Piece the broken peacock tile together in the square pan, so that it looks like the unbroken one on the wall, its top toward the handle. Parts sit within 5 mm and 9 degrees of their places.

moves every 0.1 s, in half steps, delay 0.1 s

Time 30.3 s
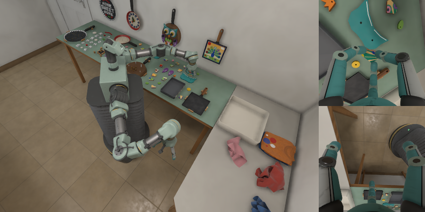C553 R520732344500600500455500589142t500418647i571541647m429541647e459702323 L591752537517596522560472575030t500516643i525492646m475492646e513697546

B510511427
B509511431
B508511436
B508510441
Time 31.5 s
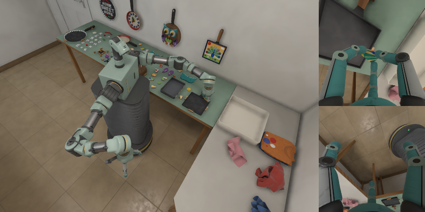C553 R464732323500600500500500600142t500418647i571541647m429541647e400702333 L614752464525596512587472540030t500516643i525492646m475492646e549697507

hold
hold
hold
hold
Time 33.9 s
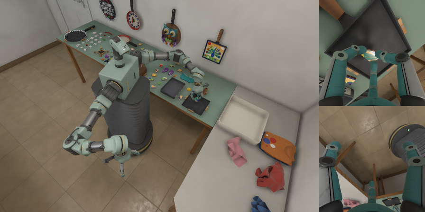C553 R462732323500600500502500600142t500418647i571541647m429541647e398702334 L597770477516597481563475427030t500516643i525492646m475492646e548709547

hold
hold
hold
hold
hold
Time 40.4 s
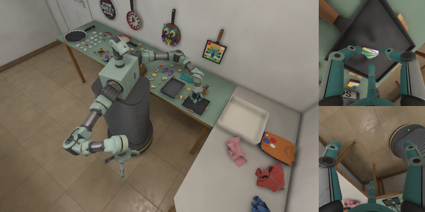C553 R462732323500600500502500600142t500418647i571541647m429541647e398702334 L597770478516597479559474424049t500532647i528484647m472483647e548709549

L490470627500504500500
L487484645498506501500
L489494659
L489496659498506501500
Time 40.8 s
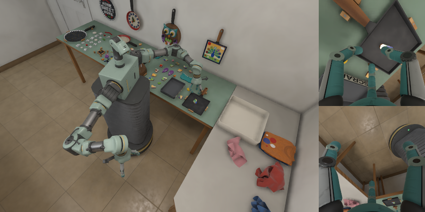C553 R462732323500600500502500600142t500418647i571541647m429541647e398702334 L596764498516597479558474422049t500533647i528484647m471483647e542705565

L489498659500506500500
L489498659
L489500659500504500500
L490500661500504500500
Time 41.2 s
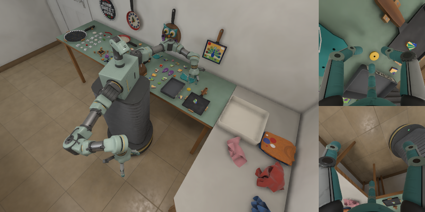C553 R462732323500600500502500600142t500418647i571541647m429541647e398702334 L594763526515596478555473421049t500533647i528484647m471483647e530704583

L489498659500506500500
L489498659500506500500
L489498659
L489498659500504500500
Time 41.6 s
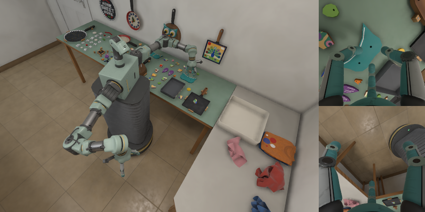C553 R462732323500600500502500600142t500418647i571541647m429541647e398702334 L592764559514596477552473419049t500533647i528484647m471483647e516704596

L489498652499506498500
L490500642
L490508623502506499500
L491516601502504499500
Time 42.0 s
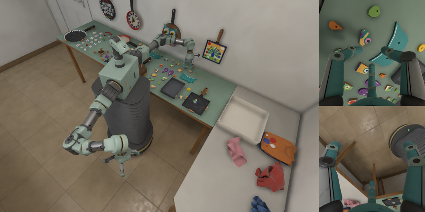C553 R462732324500600500502500600142t500418647i571541647m429541647e398702334 L590764583514596476550472418049t500533647i528484647m471483647e512704600

L494526567
L496530540500502500500
L498522515
hold
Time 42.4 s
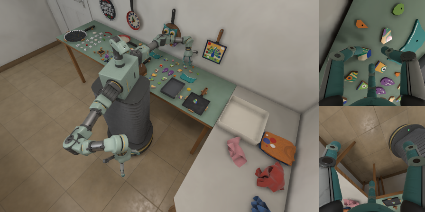C553 R462732324500600500502500600142t500418647i571541647m429541647e398702334 L589768597514596476548472417049t500533647i528484647m471483647e512705599

hold
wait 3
L499496498
hold
hold
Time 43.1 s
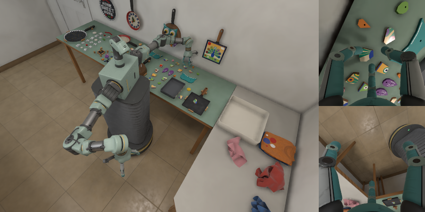C553 R462732324500600500502500600142t500418647i571541647m429541647e398702334 L589770598513596476548472417049t500533647i528484647m471483647e513705599

L493506497
L489516497502500499500
L486526499
L487528498502498499500
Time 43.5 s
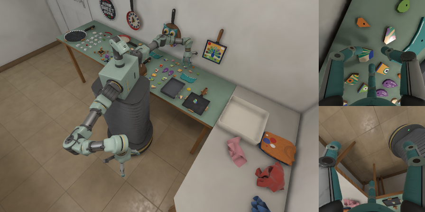C553 R462732324500600500502500600142t500418647i571541647m429541647e398702334 L588772598514596476548473417049t500533647i528484647m471483647e511706600

L492526498
L496522500t500495500i496502500m504502500
L498514501t500487500i490506500m510506500
L497508499i490506500m510506500
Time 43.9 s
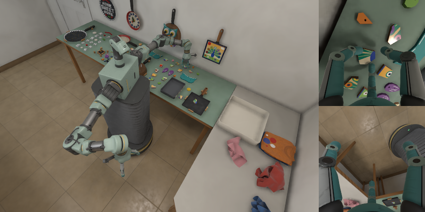C553 R462732324500600500502500600142t500418647i571541647m429541647e398702334 L587777598514596477549473417041t500527647i525486647m475485647e511707600

Lt500494500i495503500m505503500
Lt500499499i496501498m504501498
Lt500497497i491503496m508503496
Lt500493496i486506494m513506494
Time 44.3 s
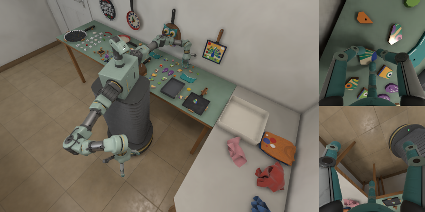C553 R462732323500600500502500600142t500418647i571541647m429541647e398702334 L587777598514596477549473417034t500521647i525488647m476488647e511707600

Lt500492496i484507493m516507493
Lm516505494
hold
L498494501i484503494
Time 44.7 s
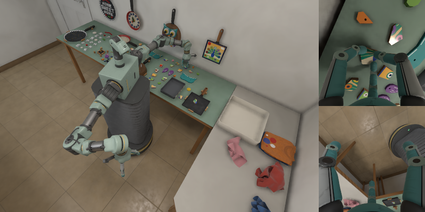C553 R462732324500600500502500600142t500418647i571541647m429541647e398702334 L587778597514596477549473417027t500513642i524492646m476492646e511707600

L498486501
L498472501
L499452498499498498500
L498432492500496500500
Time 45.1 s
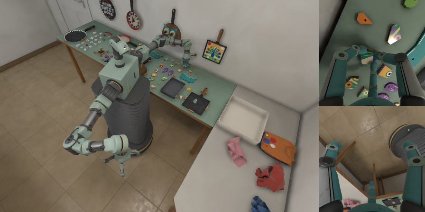C553 R462732324500600500502500600142t500418647i571541647m429541647e398702334 L587774597514596477549473417026t500512642i525493646m476492646e510706601

L498410480500490500500
L498398459501484502500
L500406423501478502500
L500426388502474503500
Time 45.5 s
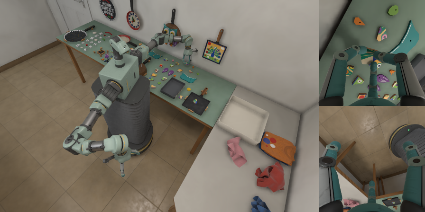C553 R462732324500600500502500600142t500418647i571541647m429541647e398702334 L588759593515596478554473420026t500512642i525493646m476492646e508703602

L500456360502472503500
L500478346501472502500
Re503498498 L500494341501472502500e540494473
L499498339500472500500
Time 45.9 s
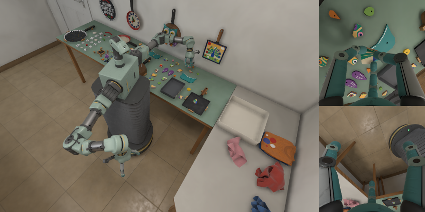C553 R462732323500600500502500600142t500418647i571541647m429541647e398702334 L588752568518597482567475430026t500512642i525493646m476492646e510702601

L500498341500470500500
L500498341500470500500
L500498341500470500500
L500496341500472500500
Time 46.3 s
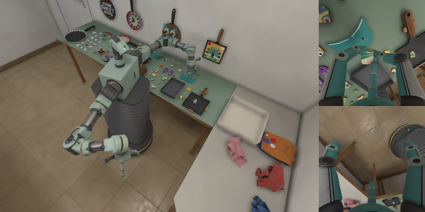C553 R462732323500600500502500600142t500418647i571541647m429541647e398702334 L589752539520597487579476443026t500512642i524493646m476492646e520701593

L500496341498472501500
L498498342498472501500
L498498342499470498500
L499498344499470498500
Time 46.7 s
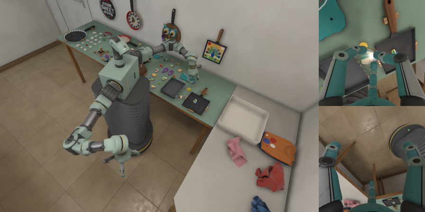C553 R462732323500600500502500600142t500418647i571541647m429541647e398702334 L589752507522597491589476460026t500512642i524493646m476492646e538701572

L501500343499470498500
L501510347499472498500
L499536367498472497500
L499562393498472497500
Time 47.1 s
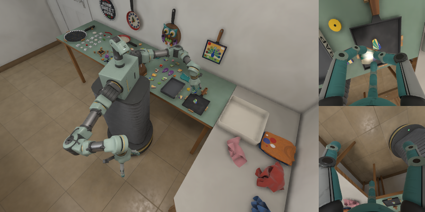C553 R462732323500600500502500600142t500418647i571541647m429541647e398702334 L590755479525597495594475477026t500512642i524493646m476492646e549702547

L499578433498474497500
L499580463498478497500
L499566487498484497500
L498548497499490498500
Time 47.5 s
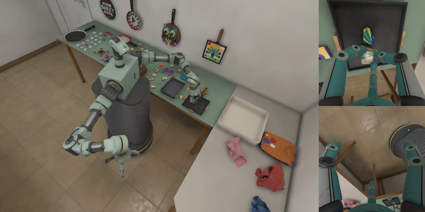C553 R462732323500600500502500600142t500418647i571541647m429541647e398702334 L590767469527596498596473490026t500512642i524493646m476492646e550709538

L498524501
hold
L498500504
hold
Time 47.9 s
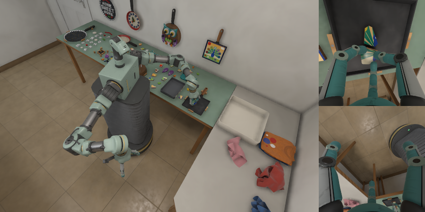C553 R462732323500600500502500600142t500418647i571541647m429541647e398702334 L590772469527596499596473493026t500512642i524493646m476492646e550713536

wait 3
L499498503
L500498504
hold
hold
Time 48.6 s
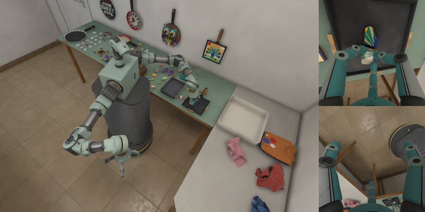C553 R462732323500600500502500600142t500418647i571541647m429541647e398702334 L590772469527596499596473493026t500512642i524493646m476492646e550714537

hold
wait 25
L497498507496492500500
L496500512492488502500
L496502512492488502500
